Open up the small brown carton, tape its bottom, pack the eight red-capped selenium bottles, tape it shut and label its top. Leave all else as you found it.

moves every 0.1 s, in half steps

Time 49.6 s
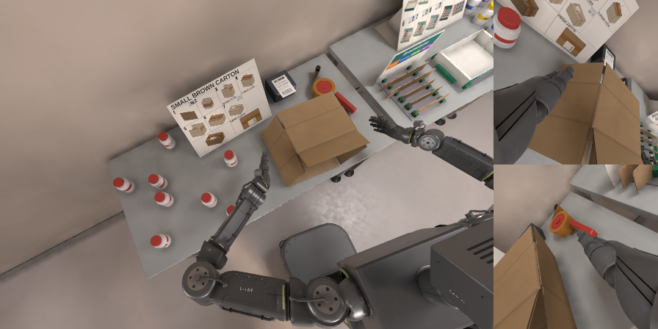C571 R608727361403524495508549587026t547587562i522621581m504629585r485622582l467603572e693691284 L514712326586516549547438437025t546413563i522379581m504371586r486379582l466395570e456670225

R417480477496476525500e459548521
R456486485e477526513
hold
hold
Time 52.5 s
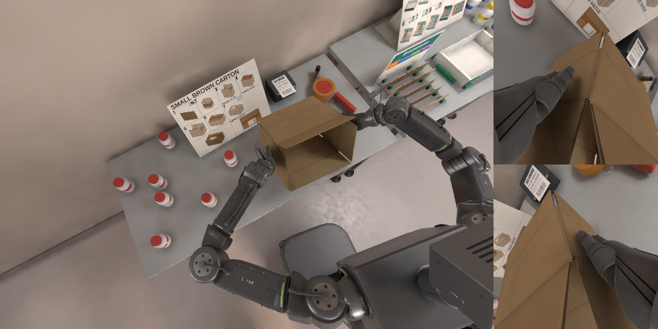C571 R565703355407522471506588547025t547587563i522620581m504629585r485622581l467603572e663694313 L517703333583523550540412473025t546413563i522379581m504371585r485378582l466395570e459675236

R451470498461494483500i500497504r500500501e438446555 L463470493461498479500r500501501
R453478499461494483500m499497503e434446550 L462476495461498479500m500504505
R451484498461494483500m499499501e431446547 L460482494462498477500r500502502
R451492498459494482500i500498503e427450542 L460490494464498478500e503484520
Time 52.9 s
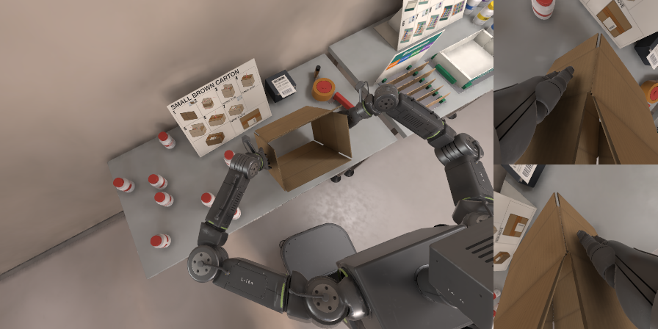C571 R559700355410524465513594531025t547587563i523620581m504629585r485622582l467603572e654686321 L512700332585525547533406491025t546413563i522379581m503370584r485377581l466395570e459672238

R451498498459494482500m500499502r500501499e425450537 L460496494464498478500r501503502
R449504497459494482500m500499502e422444535 L460504494464496478500m501505505r501503503
R449510497460494481500i500497503e419436531 L460510494462496477500
R450514496462494482500m499496505e417426527 L460514494462496477500m501504504r500502502e507496529
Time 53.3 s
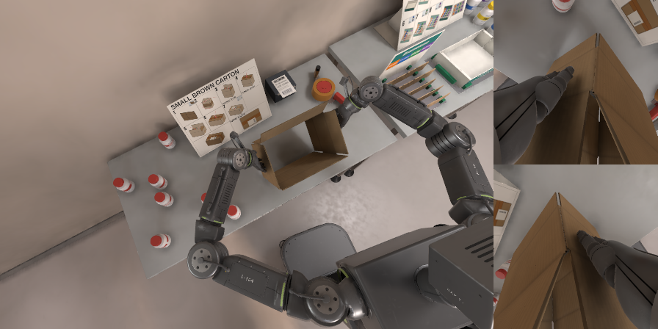C571 R551700356414525456523597508026t547587563i523622580m504630583r485623581l467603572e643677327 L504700331587525543522403513025t546413563i522379581m504371585r486379582l466395570e459670240

R450516496462496482500e410416524 L462516495462496477500m500505505r500502502e509492534
R459516500462496482500i500497504m499495506e404404518 L469514503464498478500r500502502e514486542
R470514509464498483500i500497503r500499501e392392510 L478514511466498479500e517478553
R483518518474502488500e406416501 L487522516475498484500e517478553
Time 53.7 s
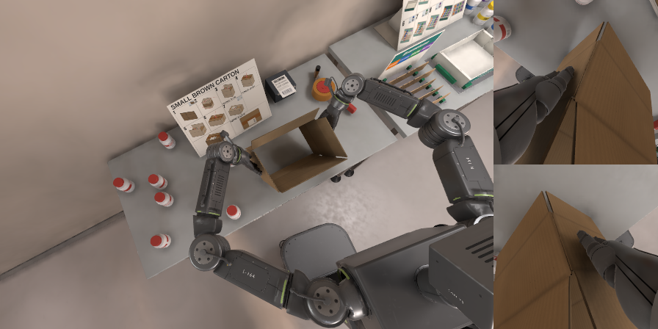C571 R544704355418524448534593490026t547587563i522620582m504631584r485624580l467603572e630663330 L498703331589525539511406533026t546413563i522378580m505371585r485379582l466395570e461668245

R490526522i500496503m499494507e429458496 L494532515e514484542
R495530518i500498501 L499536511i501502502e510492524
R495530509i501500500r500499501 L502534508m499505506e507498515
R497522501498502504500m502496504 L504524505r500500501e505500512
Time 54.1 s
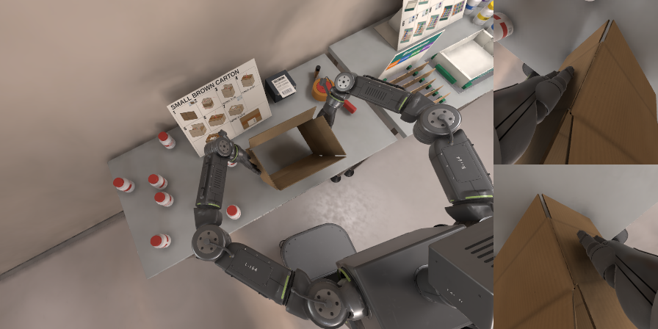C571 R544708358418525448538591484023t547587563i522618584m502629586r485622581l467603572e621658330 L497708333589524538508409540024t546413563i523380581m503372586r485380583l466395570e463666250

R496514498 Li500501501
Ri500502499m503496504 Li500501501m501504504
Ri500502498 Lr500499499
Li500501501m502503503
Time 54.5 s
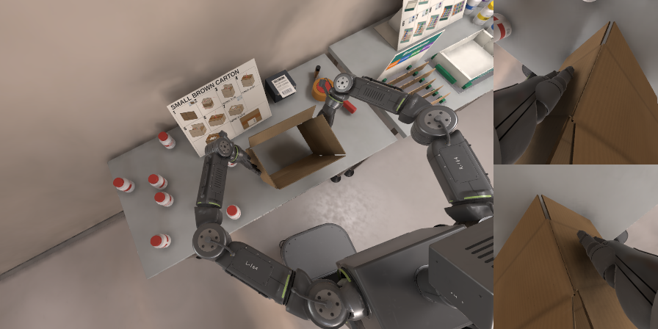C571 R543709359418525448538591484025t547587563i523621582m502629586r485622582l467603572e620659330 L497710333589525538508409540024t546413563i523380582m502372587r485380584l466395570e463665251

Ri500501498m503496504 Lr500499498
R499500497i500502498 L503500499i500501502
R520498504501500507500i499500500m503496504 L483498486505500498500m502502503r500499499e494496490
R548492517504500509500i500500499m503496505 L459492471509500500500i500500501e486484472
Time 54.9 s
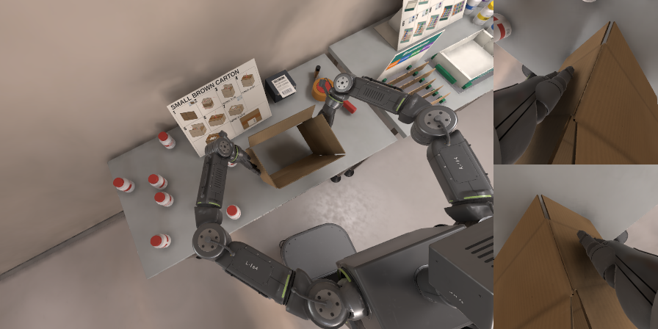C571 R544709359418525448538591484024t547587563i522620582m504628586r485622582l467603572e621659330 L497710333589524538508409540024t546413563i523380583m504373587r485379582l466395570e463665250

R561458517510500510500i500501499 L450458459512498502500i500500499m501502502
R564414512517502511500m500502499 L456412455517498507500m500499498
R556376501518500512500i500501499m498503496 L469376456518500510500i500498498m499498497e475448436
R549360495518500512500i500500499m498503496 L479360459519500511500i500498497m499497496e483438443
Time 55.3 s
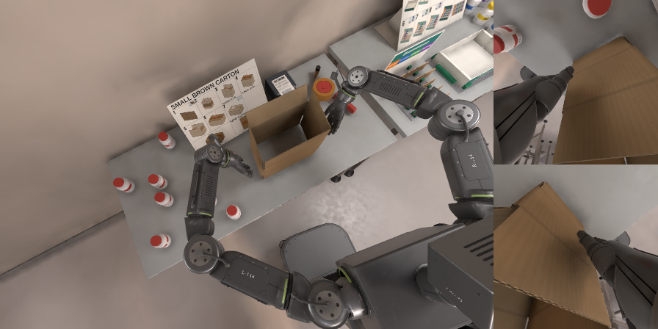C571 R552700361417524450533594490024t547587563i522621581m505628588r485622582l467603572e633653330 L489700327588524540510406533023t546413563i523381584m504373588r485378582l466395570e459660241

R537386495515500510500i500501499m499500499 L488388468516500509500e489446458
R523428496i500500499m500499500 L494430481e495468477
Ri500500501
Rm500504495
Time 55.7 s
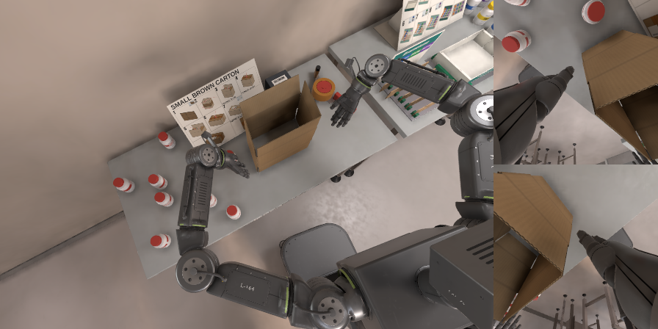C571 R557686361416524452529596496023t547587563i522621581m504624592r485622582l467603572e641646329 L487686324587524542514405526024t546413563i523381584m504371585r485378582l466395570e457653235

hold
hold
R502498496 L502498496
Ri500500499m500499500
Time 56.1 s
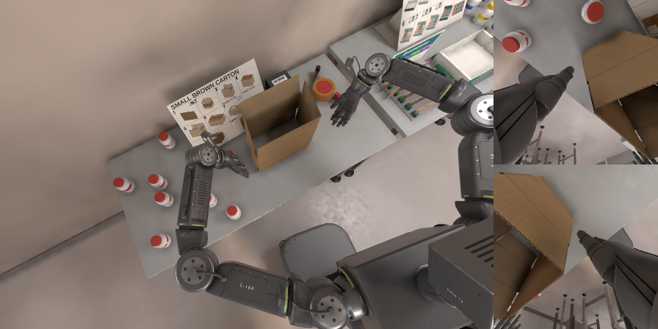C571 R557686361416523452529596496024t547587563i522621581m504626589r485622582l467603572e641645329 L487686324588524542514404526024t546413563i523381584m504371585r485378582l466395570e457653235

Rm500503497
Ri500500499 L501498498
hold
Rm500500499
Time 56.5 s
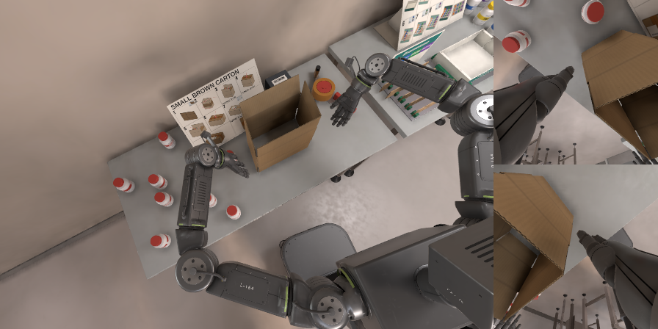C571 R556686361416523452529596496024t547587563i522620581m504628587r485622582l467603572e641646329 L487686324588524542514404526024t546413563i523381584m504371585r485378582l466395570e457653235

Ri500500501m500500499
R504498497 L504498497
Rm500499500
Rm500503496
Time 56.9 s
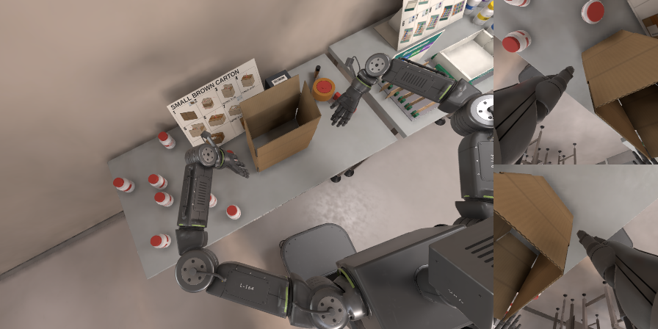C571 R557686361416523452529596496023t547587563i522621582m504624591r485622582l467603572e641646329 L487686324588524542514404526024t546413563i523381584m504371585r485378582l466395570e457653235

R498504508505500503500 L501504510505502503500
R489518533516500509500 L494518540516502509500
R479534559528500515500 L488532571528502515500
R470546579537502520500e456532506 L487544595537502520500
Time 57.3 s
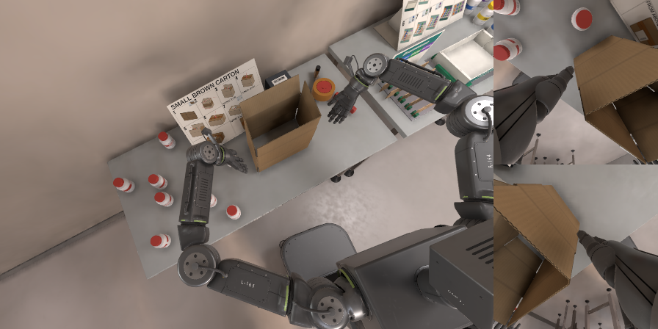C571 R555689366415524453525597504023t547587563i522620582m504626589r485622582l467603572e639647329 L486689330587524543518403518024t546413563i522381584m504371585r485378582l466395570e458654238

R467554578542502523500 L488552596542500523500
R464564553545502522500 L502564576544500524500
R466574525547502523500 L512574552546498525500
R466578504547502523500 L522580535546498525500
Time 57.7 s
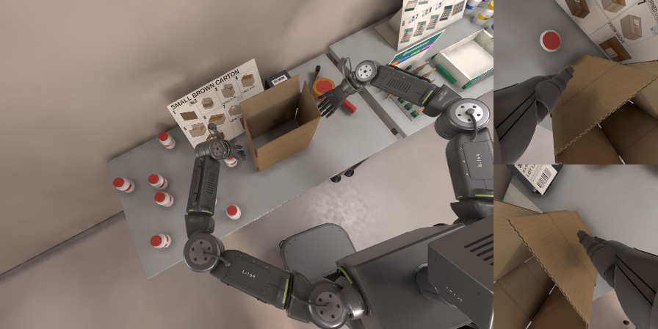C571 R550697375412524458515596523024t547587563i522620582m504626589r485622582l467603572e635653330 L486697342585524547528404499024t546413563i522381584m504371585r485378582l466395570e459658244

R465574492540502522500 L527572526540498522500e500532496
R466552486528502515500 L531550522528498515500e503522506
R466528484 L534528521e506506515
R465510481 L538512518
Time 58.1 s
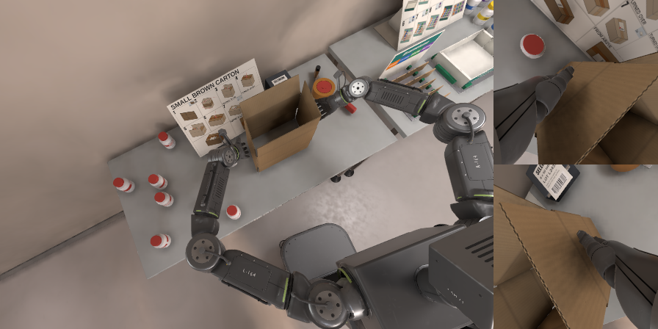C571 R544706374410522463506592540024t547587563i522620582m504626589r485622582l467603572e637658330 L490706346583523551536409482024t546413563i522381583m504371585r485378582l466395570e460662243

R469496481 L534496516
R479478484 L525478509
R493468485m500503496 L517468498
R502472471 L518472480r500501501l500501501
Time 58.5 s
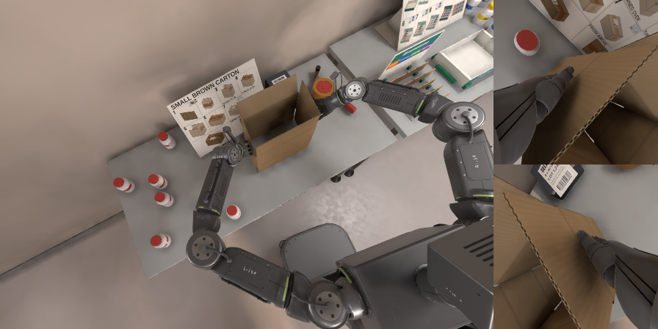C571 R540704372410523464507591541026t547587563i523622580m504630585r485622582l467603572e636657330 L494704347582524552538409482025t546413563i523380583m503370583r485376579l466395570e460661245

R514482453i500499501m499497502e531474497 L523482458501500498500r500502502
R525490429m499499499 L533490431r500502503
R532494408m499497502 L539494412i500499498r501504504
R537496395i500499501m500499499 L544496399l500501501
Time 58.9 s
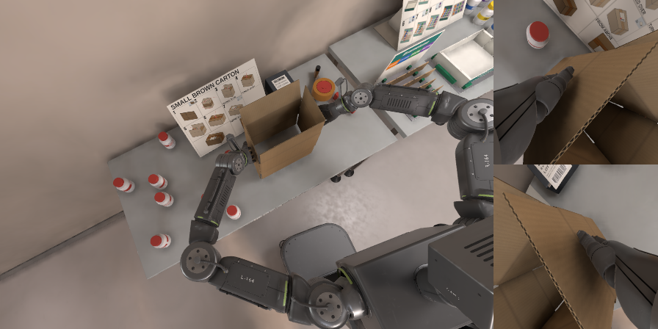C571 R543703364410524464507591541026t547587563i522622580m503630585r485622582l467603572e643652329 L497703340582524552538409482025t546413563i523380582m503370583r485376579l466396570e458659238

R539498391499496502500m500497502 L546496395501500498500i500499498m501502503r501503503
R537498395i500498501m500499499 L547498398r501503504
R531502410i500498502m500497501 L541500413i500499497m501502503
R521508436m500500498 L530508441i500498497m501503504r501504504
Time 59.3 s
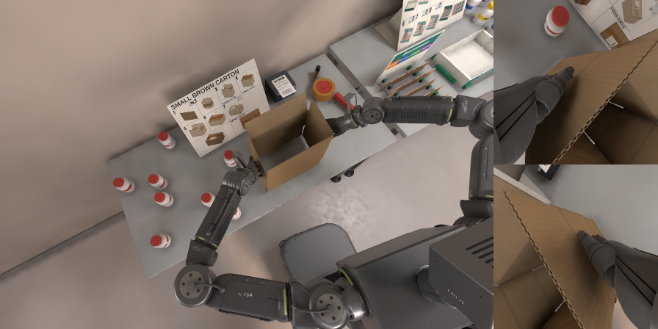C571 R549703348410524464507591541026t547587563i522621580m504631584r485622582l467603572e652647326 L503703323581524553538409483025t546413563i523380582m503370584r485377580l467397571e455659225

R511516463i500499501 L517516468r501505505
R505522482i500498502m500498500e499510502 L509522487i500498495
R510522499m500498501e502514501 L496522491i500498497m501503504r501504505
R534516514i500496505m500498502 L470516479e499502477
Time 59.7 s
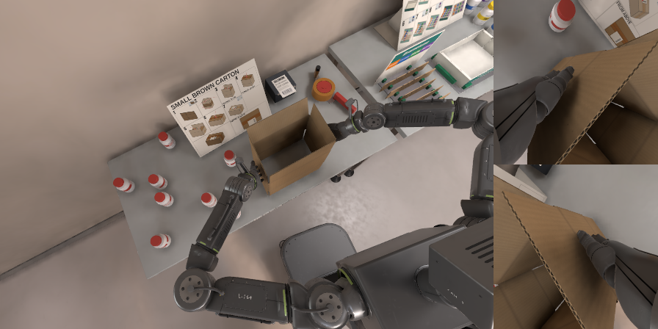C571 R550706345410524463507591541026t547587563i523622579m504630581r485622581l467603572e654647326 L504706320582524553538409483025t546413563i523379580m504371585r485378581l466397571e455659222

R551498528494498499500 L451498473497500496500i500501501m501503504r500504505
R549466536485500494500m500500503 L445466479487500491500m500501500r500501501
R534436539474500488500i500501499m500502500 L451436494476500485500r499497497
R517416539466500484500m500500502 L459416507468500480500m499498497
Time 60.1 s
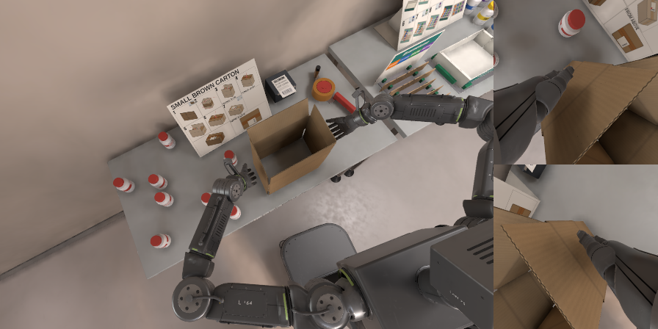C571 R557703350411523462509593536025t547587563i523619583m504630584r485622582l467603572e658648325 L496703318582524552535407487023t546413563i522380581m504374588r486381585l466397571e455658218

R510408540463500480500m500498502 L463406514464500478500
R508404539461498479500m500498502 L465402515461502479500r500499499
R507412533467498482500 L468410512465502481500
R505436521476498489500 L480434507
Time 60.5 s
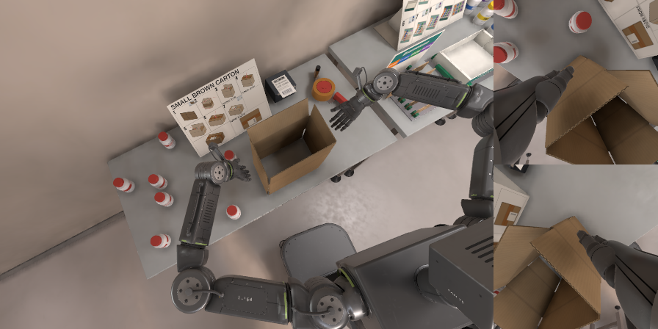C571 R558688357414525456520597515025t547587563i523620582m504629586r485622582l467603572e653644326 L490688320585524546523403508024t546413563i523380581m504372586r485378582l466397571e455655224

Lr500499499
hold
R503494499498500499500 L503494499498500499500r500499499
hold
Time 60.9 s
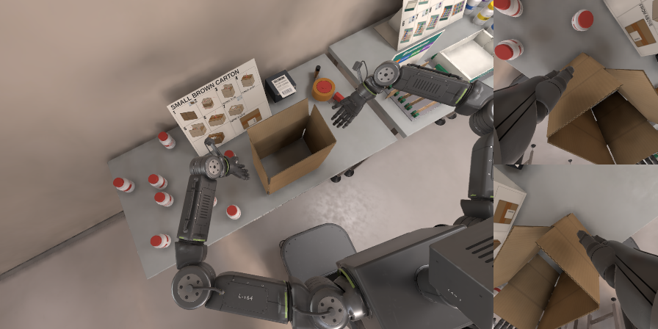C571 R558685358414524455521597511025t547587563i523620582m504629585r485622582l467603572e650643326 L489685320586524545522403511024t546413563i523380581m504372586r485377581l466397571e455654227

hold
hold
R504498497 L503498499r500500499
R511498497500502500500 L508498502500502500500 B501500503
R521498495500504500500 L515498506 B502500508
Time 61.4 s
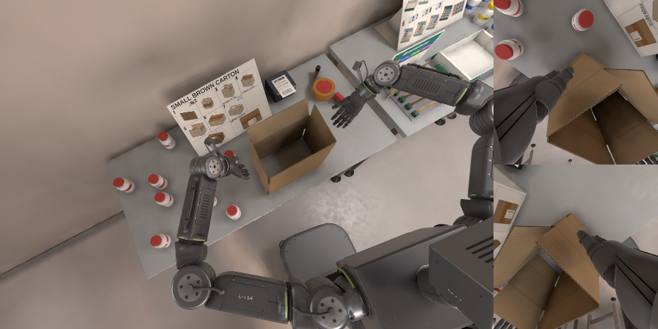C571 R558685357414524455521597511025t547587563i523620582m504629585r485622582l467603572e650642326 L489685320586524545521403511024t546413563i523380581m504372586r485379583l466397571e455654227

R531500497500506500500 L524500511500506500500r500499499 B503500513
R540500497500508500500e536494488 L530500516500508500500r500499499e504492530 B504500516
R550500496500508500500 L537498520500510500500 B505500518
R557498495500510500500 L542498523500510500500r500498498 B505500520
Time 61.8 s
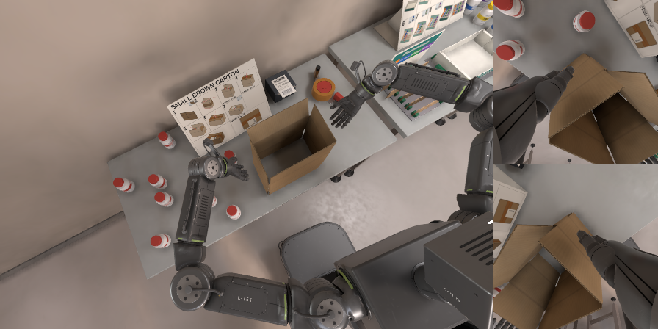C571 R557685358414524454521597511025t547587563i523620582m504629585r485622582l467603572e650642329 L488685320586524546521403512024t546413563i523380581m504372586r485378582l466397571e455653226

R562498495500510500500 L546498525500510500500 B505500522
R562498495500510500500 L547498523500510500500 B505500522
R557498495500510500500 L545498522500510500500 B505500520
R552500497500510500500 L539498521500510500500 B504500517
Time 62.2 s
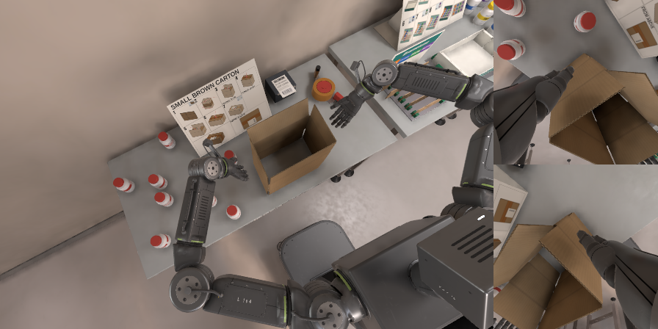C571 R557685357414524454521597511025t547587563i523620582m504629585r485622582l467603572e652642332 L488685320585524546521403512024t546413563i523380581m504372586r485378581l466397571e455652226

R543500496500508500500 L533498518502508501500 B503500514
R534500496 L526498512502506501500 B503500510
R523498496 L517498507 B502500505
L510498503500502500500
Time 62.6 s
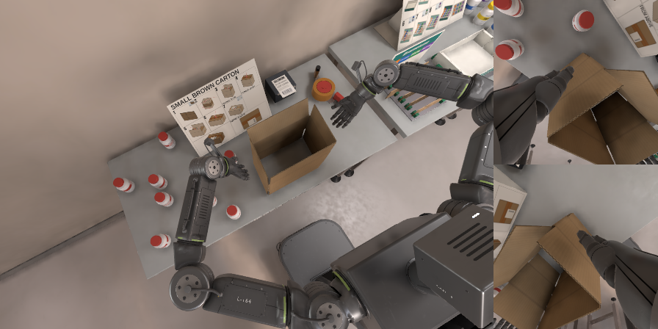C571 R558685358414524455521597511025t547587563i523620582m504629585r485622582l467603572e654643333 L489685320586524546522403511024t546413563i523380581m504372586r485378581l466397571e455652226

hold
hold
R502498496
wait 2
R501498498 L501498498
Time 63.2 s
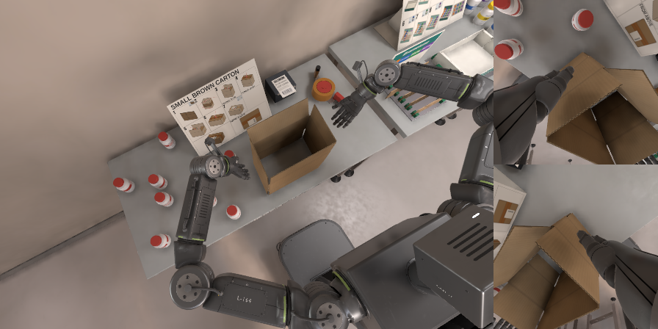C571 R558685358414524455521597511025t547587563i523620582m504629585r485622582l467603572e654643332 L489685321586524545522403511024t546413563i523380581m504372586r485378581l466397571e455652227

R501488498e496490503 L501488498e500490504
R501470498e496472503 L501470498e501472503
R501450498e496452503 L502450496e501452503
R502436496e497440501 L502436496e501438503
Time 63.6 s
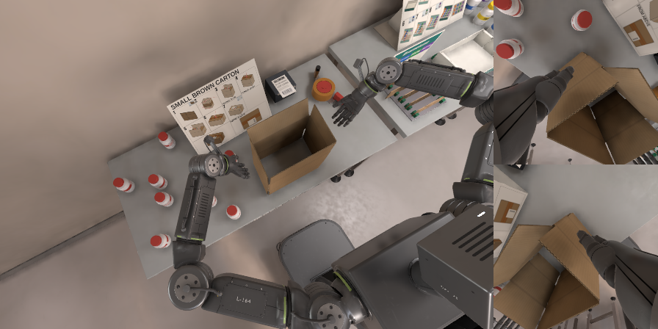C571 R558682358414524455521597511025t547587563i523620582m504629585r485622582l467603572e654639332 L489682321586524545522403511024t546413563i523380581m504372586r485378581l466397571e455649227

R502426496e497434501 L502428496e501434503
R502426496e497434501 L501426498e502434505
R501434498e495436502 L501434498e500438504
R501452498e495448502 L501452498e500448504
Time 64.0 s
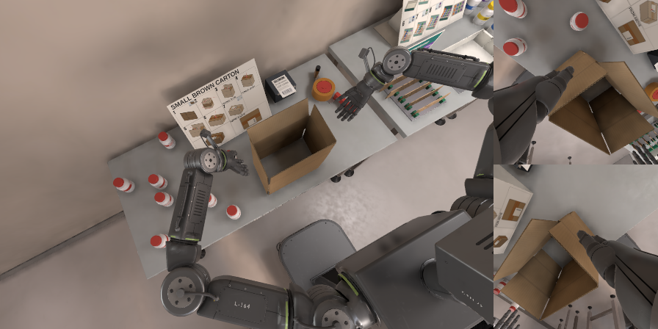C571 R558672357414524455521597511025t547587563i523620582m504629585r485622582l467603572e654629332 L489672321586524545522403511024t546413563i523380581m504372586r485378581l466397571e455639227

hold
R501488498
hold
hold
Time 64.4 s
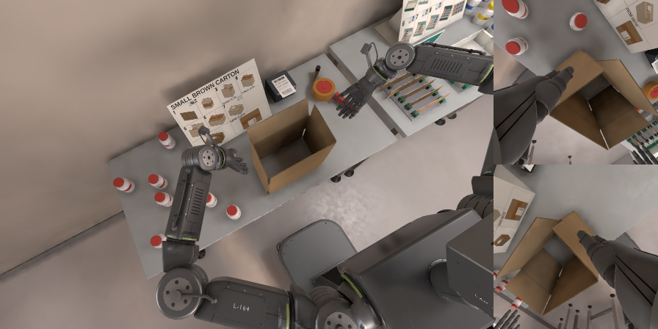C571 R558668358414524455521597511025t547587563i523620582m504629585r485622582l467603572e654625332 L489668321586524545522403511024t546413563i523380581m504372586r485378581l466397571e455635227

hold
R489516483509500505500 L521516503510500503500
R476536469517500511500 L542534507519500508500
R465552456524500515500 L558552511526500512500
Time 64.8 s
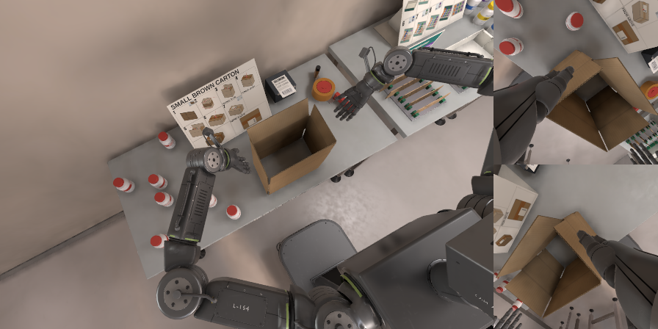C571 R557670356414524455520597514025t547587563i523620582m504629585r485622582l467603572e655626332 L491670321586524546523403508024t546413563i523380581m504372586r485378581l466397571e455636227

R456556451525500516500 L568556514527500513500
R433548443522500510500 L587550529518500512500
R409542437515502501500e430484523 L603542545509500512500
R398550437511502492500e398474529 L610550553500498513500
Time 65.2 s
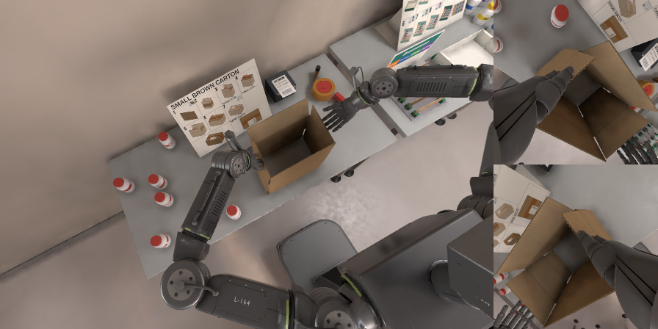C571 R546678348412525459515595526025t547587563i523620581m504630584r485622582l467603572e652627334 L505678326584525548530405497025t546413563i523380581m503370584r485377581l466397571e455638230

R400566441508504489500e383474527 L603566554495498513500r499500500
R418588450507504488500m499499502e387490523 L585586544495496513500r500501501
R438602464507504488500e399506518 L563600534493496512500r500500499
R464606478508504486500m496497503e414510512 L539606521492496514500m502502503
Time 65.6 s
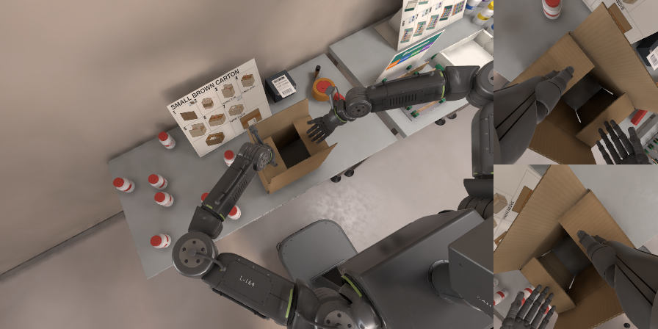C571 R534689342414532461521593530026t547587563i523620581m506632582r485622582l467603572e635624338 L516689332581532549537407501026t546413563i523380581m503369583r485378582l466397571e459638244

R483602489510504482500m497495505e425508507 L520604509490496518500r501500500
R497594496512504477500m497497504e434510505 L505594498489496521500m500502503r500500501
R506580501514506474500m498499501e442510502 L494580494487494527500m499500500
R511568506517508468500m498501499e447508501 L489566492483492532500m499501501
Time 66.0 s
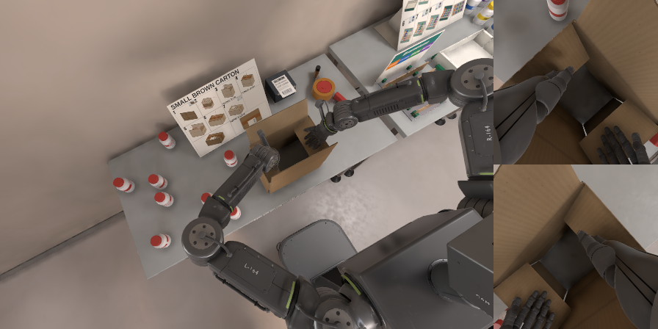C571 R532704341417544465532588535023t547587563i523620581m503626589r485621582l467603572e625625339 L518704334576544548546412507023t546413563i523380581m505374589r485378582l466397571e463641251

R514558508518508467500m499502497e450512500 L486558492482492533500m498499499r500502502
R513548509519508465500m499503497e453512499 L487548495480492537500r500503502
R511540508520508463500m500503497r500502498e451514498 L489542496480492537500m498498497r500499498
R508530507516508470500m500504496e460516499 L490530497485494533500m498496495
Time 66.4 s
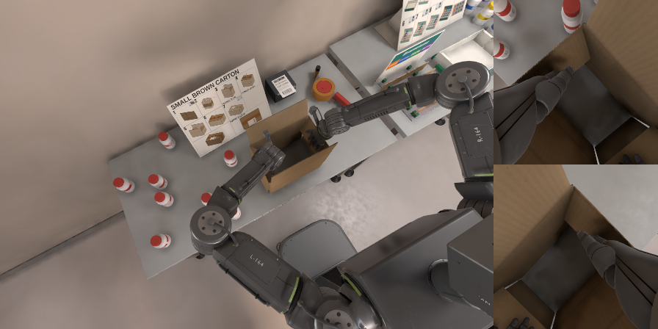C571 R534714343427563474550576542023t547587563i523620581m502626589r485621583l467603572e617626339 L516714333563563545563424518022t546413563i523380582m504376591r485380584l466397571e467639257

R507520504514506478500r500502498e475518500 L493520496489494524500i500501501
R498504499507502492500m501504496r500502498e496522503 L502504501497498510500i500499500m499495495r500499499
R489488492500500504500m501504496r500501499 L513488505502500496500m499495494
R483470486489496519500r500499500 L519468506511504481500r500499499
